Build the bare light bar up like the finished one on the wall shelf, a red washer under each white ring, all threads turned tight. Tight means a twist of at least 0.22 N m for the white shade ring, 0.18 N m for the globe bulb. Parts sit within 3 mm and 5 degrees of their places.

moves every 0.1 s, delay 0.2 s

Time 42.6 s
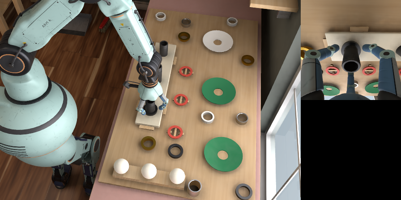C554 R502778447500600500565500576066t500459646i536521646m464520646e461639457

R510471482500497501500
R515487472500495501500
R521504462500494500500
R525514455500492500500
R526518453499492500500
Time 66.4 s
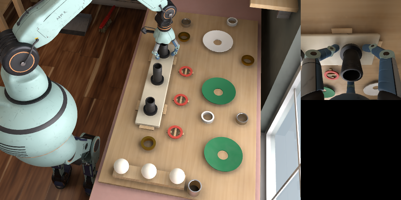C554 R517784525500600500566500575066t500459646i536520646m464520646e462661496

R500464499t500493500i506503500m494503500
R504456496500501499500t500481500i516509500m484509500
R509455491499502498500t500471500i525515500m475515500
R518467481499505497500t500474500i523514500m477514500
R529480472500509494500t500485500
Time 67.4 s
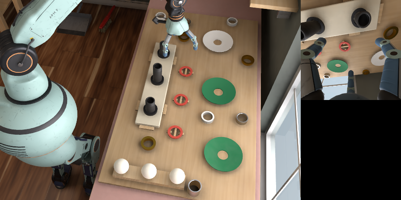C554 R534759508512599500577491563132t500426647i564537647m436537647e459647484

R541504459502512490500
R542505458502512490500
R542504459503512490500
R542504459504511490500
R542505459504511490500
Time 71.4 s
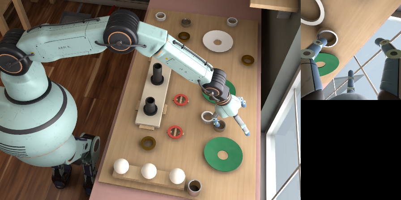C554 R583776426545589498589455495130t500428647i563537647m437537647e482675442

R476506503499494526500t500504500i490494500m510494500
R480505502500495522500t500504500i490494500m510494500
R487504502500496515500t500506500i490494500m510494500
R493502501500498507500t500508500i490494500m510494500
Rt500509500i491495500m510495500
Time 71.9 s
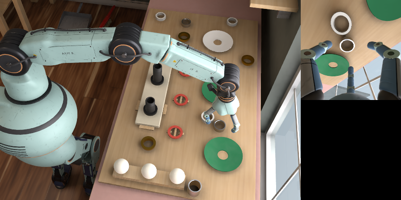C554 R572777428508600499600492505094t500441647i546526647m454526647e485687441

Rt500508500i496497500m504498500
Rt500508500i497498500m504498500
Rt500503500i495497499m505497499
Rt500514498i479488494m521488494
Rt500505500i499500500m500499500
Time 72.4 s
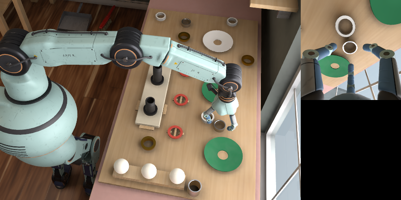C554 R571778428505600499600495506071t500453647i536521647m464521647e486691441

R500501500i502501501m498501501
R500506501500500501500t500498501i510506503m490506503
R499511501i505503501m495503501
R499518500500500501500i503502500
R499519500
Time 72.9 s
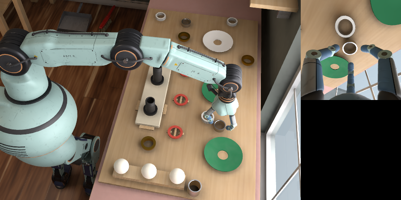C554 R571780428504600499600496506062t500459647i533519647m467519647e486692441

R499517500500500501500
R500510500
R500505500
hold
hold
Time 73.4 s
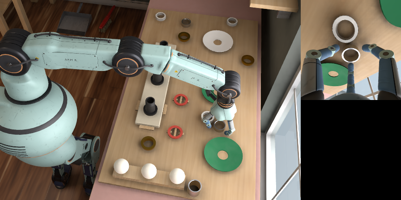C554 R570787428502600499600498506065t500459647i535520647m465520647e486700440

Rt500507500i494496500m507496500
Rt500512500i490494500m511494500
Rt500512500i490494500
Rt500506499i493496499m507496498
Rt500516494i481489492m520489491
Rt500516493i481489491m520488490
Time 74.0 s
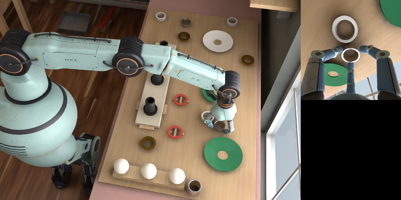C554 R571787428502600499600498506045t500470647i527516647m474515647e486700440

Rt500514494i483490492m518490492
Rt500514495
Ri482490492m518489492
Rt500514495i481490492
hold
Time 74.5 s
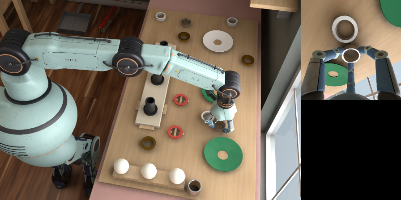C554 R571787428502600499600498506040t500472646i525514646m476514646e486700440

R500499500
R500493500
R498485501500499500500
R491475502500497500500
R481470505500494500500i483490492m518489492
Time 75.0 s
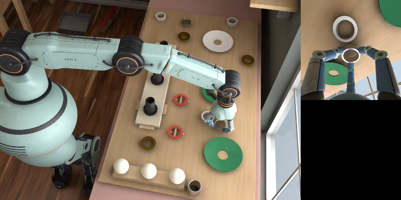C554 R571786428502600499600498506040t500472646i524514646m476514646e486699440

R467473509500489500500
R454479512500485500500
R446483514500483501500
R443484515500482501500
R443484515500481501500
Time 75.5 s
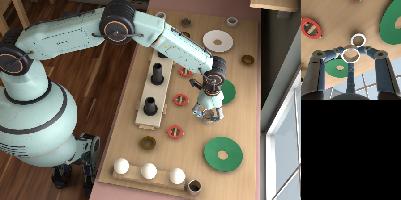C554 R557773432504600500598496521040t500472646i524514646m476514646e480668445

R443484515500481502500
R443485515500481502500
R444485515500481501500
R447486514500483501500
R451488513500484502500
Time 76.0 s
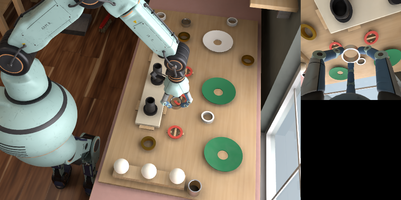C554 R523763441504600501582497557040t500472646i524514646m476514646e463641452

R461495511500487502500
R473503507500491501500
R486509504500495501500
R494510502
R499507500
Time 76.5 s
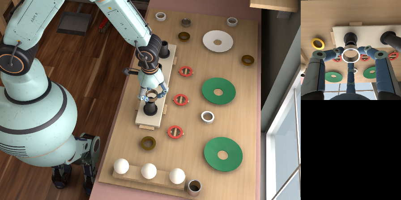C554 R502760446503600501567497575040t500472646i524514646m476514646e449628456

hold
R500500500
hold
R500501500
R500505500
R500509501
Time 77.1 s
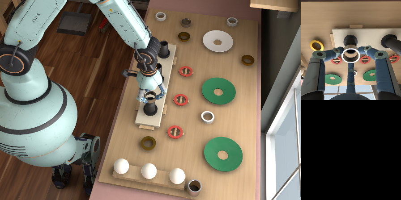C554 R502763447502600501566498575040t500472646i524514646m476514646e451629456

R500512501
R500514500
R500519500
R500524500
R500525500
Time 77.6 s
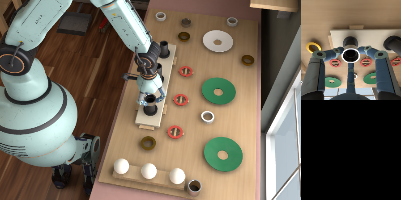C554 R502769447502600501566498575040t500472646i524514646m476514646e454632456

R500523500
R500515500
R500507500t500510497i487492495m513492495
Rt500504499i495497499m505497499
Rt500499500i501501500m499501500
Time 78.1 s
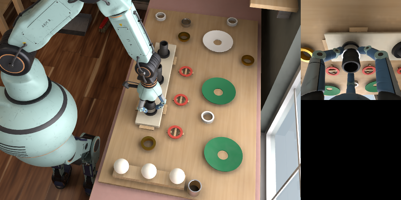C554 R502780447502600501566498575040t500472646i524514646m476514646e462640456

Rt500497500i503502500m498502500
Rt500495500i504502500m496502500
Rt500494500i505503500m494503500
Rm495502500
hold
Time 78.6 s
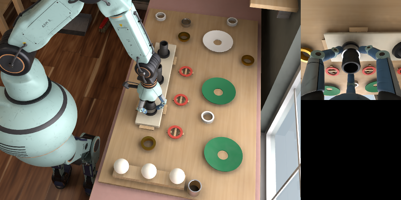C554 R502780447502600501566498575046t500469646i527516646m473516646e462640456

Rm499501500
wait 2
R500493500
R500484500t500495500i504502500m496502500
R500471499
R501462497
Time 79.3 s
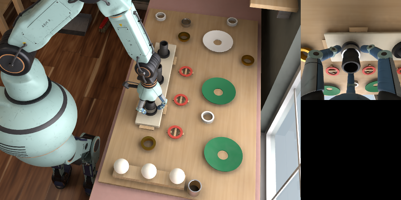C554 R502780447502600501566498575056t500464646i531518646m469518646e461639456

R505460489
R511464477500501500500
R518479462500502501500
R523492450499502501500
R525501445499502501500
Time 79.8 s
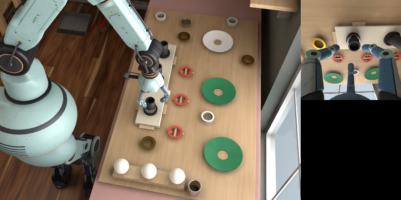C554 R504760442503600502567497575064t500459646i535520646m465520646e451629454

R526503444499502500500
R526504444499502500500
R526504443499502500500
R526504444499502500500
R527504443499502500500
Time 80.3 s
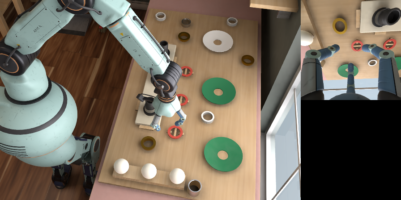C554 R517759413501600501569499572064t500459646i535520646m465520646e459637438

R527504443499502500500
R526504444499503500500
R525505445
R523508450499502499500
R518516462
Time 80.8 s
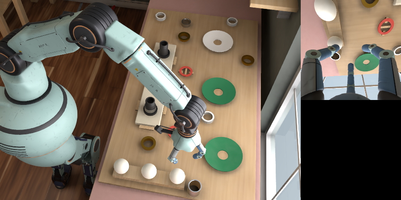C554 R531761382499600501572500569065t500459646i535520646m465520646e467654419

R512522476
R507520488
R503514496
R500507500500501500500
hold
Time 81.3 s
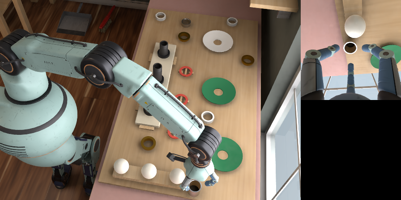C554 R540770363500600500574500568065t500459646i535520646m465520646e472674407

hold
hold
R501507500
R502515499
R502521499
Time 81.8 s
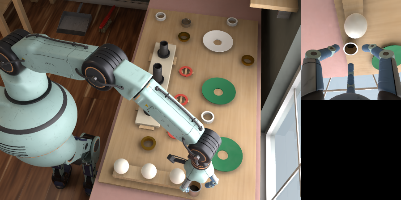C554 R540772363500600500574500567065t500459646i535520646m465520646e473675407

R501523500
R500520500
R500514500
R500507500
hold
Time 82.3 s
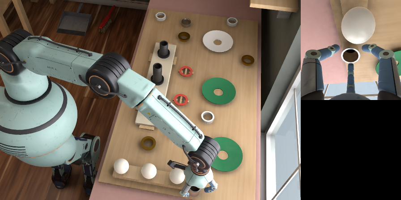C554 R540782363500600500574500567065t500459646i535520646m465520646e474683406

hold
Rt500505500i495497500m505497500
Rt500511500i490494500m510494500
Rt500511500m510494500
Rt500503499i496498499m505498499
Rt500513495i483491493m517491493
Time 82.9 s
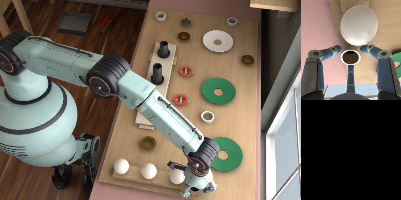C554 R540783363500600500574500567055t500464646i531518646m469518646e474684406

Rt500523491i472484485m528484485
Rt500529487i465480478m534480478
Rt500528487
Rt500526488i467482480m531481480
Rt500525489i469483482m530482482
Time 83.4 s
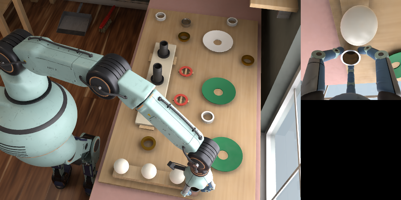C554 R540783363500600500574500567039t500472645i524514645m477514645e474684406

Rt500524489i470483483m529483483
R500499500t500523490i472484484m528483484
R500493500t500522490m527484484
R500485500t500522491i472484485m526484485
R500473500i472485485
R499462501
R498452506500499500500t500521491i473485485
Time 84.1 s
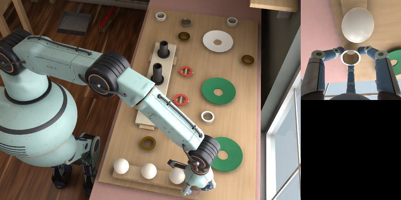C554 R540780363500600500574500567039t500472645i524514645m477514645e474682406

R496449514m526484486
R493457529500499500500
R489470543
R488484552500499501500i474485486m525484486
R486493557500498501500
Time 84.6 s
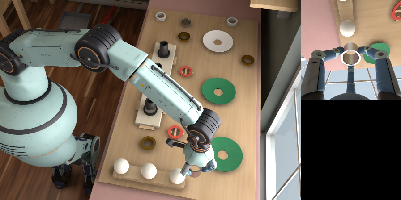C554 R538756372501600500573500568039t500472645i524514645m477514645e470662413

R485498559
R485498559501499500500
R485498559501499500500
R485498558501498501500
R485498559
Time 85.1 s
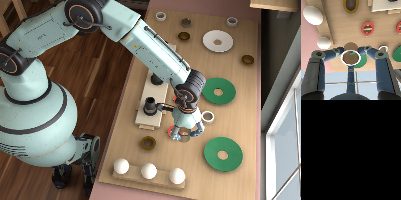C554 R530752403500600500572500570039t500472645i524514645m477514645e464644431

R486498559500498500500
R485498559500498500500t500520492i474486487m524485487
R485498558
R485499558501499501500
R486499557501498501500
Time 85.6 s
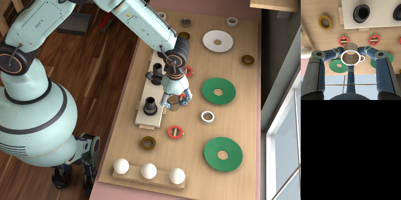C554 R523751432500600499569500572039t500472645i524514645m477514645e457634449

R485498559
R485498558501499500500i475486487
R486498556501498500500
R487498553t500519492
R489500545
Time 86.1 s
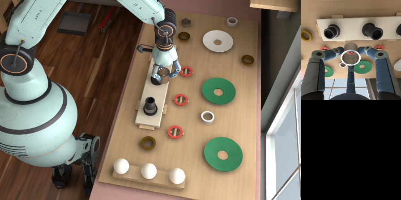C554 R514751467500600499568501574039t500472645i524514645m477514645e450630464

R491501535501499500500
R495504520
R498507508
R500506502
hold
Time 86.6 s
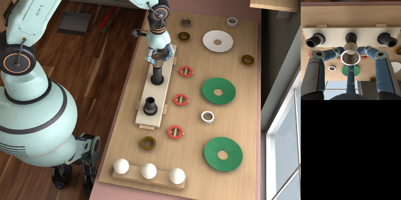C554 R510752486500600500566500575040t500471645i524514645m477514645e446630473

hold
hold
R500504500
R500509500
R500512500
R500514500
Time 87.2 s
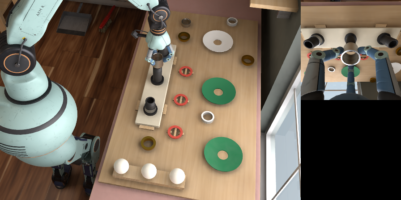C554 R510753486500600500566500575040t500471645i524514645m477514645e448631474

R499519499
R500524500
R500527500
R500527500
R500526500
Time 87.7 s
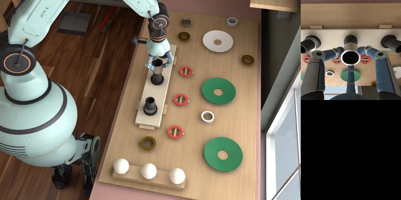C554 R510761486500600500566500575040t500471645i524514645m477514645e452636475

R500523500
R500514500
R500506500t500515494i481489491m518489491
Rt500505499i493496498m507496498
Rt500499500i501500500m499500500
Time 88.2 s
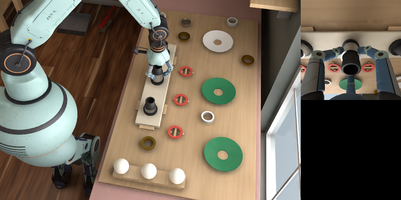C554 R510775486500600500566500575040t500471645i524514645m477514645e459643477

R500500500t500497500i502502500m497501500
Rt500496500i503502500m497502500
hold
Rt500499500i502501500m497502500
Rt500499500i503501500m497502500
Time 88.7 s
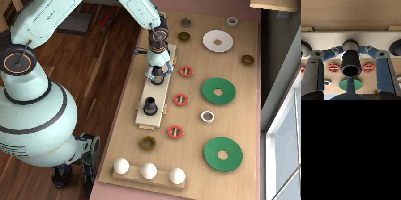C554 R510776486500600500566500575045t500468646i526515646m474515646e459643478

Rt500498500i503501500
Ri502501501m498501501
Rt500498501
hold
Rm499500500
R500499500
R500494500
R500487500
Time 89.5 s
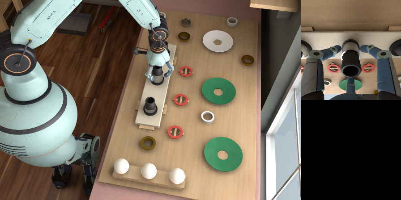C554 R510776486500600500566500575055t500464647i531517647m469518647e459643477

R500476500
R500466500t500498500i502502500m498501500
R499463499
R499467499
R500476500
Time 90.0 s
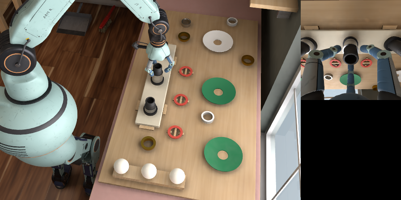C554 R510766486500600500566500575056t500464647i531518647m468518647e454637476

R501487501
R501495500
R500498500
hold
hold
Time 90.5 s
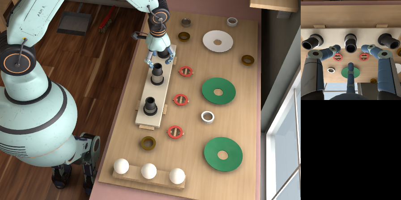C554 R510755486500600500566500575060t500462647i533519647m467519647e448632474

hold
B506500500
B516501500
B528501500
B539501501
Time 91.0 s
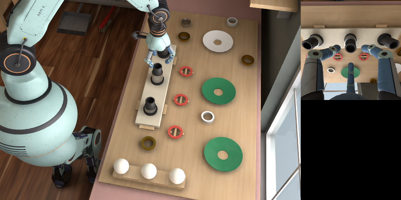C554 R510755487500600501566500575060t500462647i533519647m467519647e448632475

B548501501
B556502500
B561502500
B564502501
B566502501
